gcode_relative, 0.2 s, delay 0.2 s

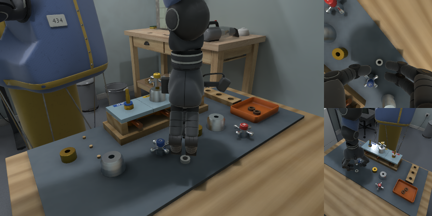R 759 -213 877, -1 0 -100, 39 -92 0, 32, tips 0 -28 159, 15 26 161, -15 26 160. Camera 941 -592 1165, -48 76 -43, 85 52 -3

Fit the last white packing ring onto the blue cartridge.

G91 G1 X-0.1 Y-0.5 Z-0.1 A0.0 B0.0 C0.0 S32.0
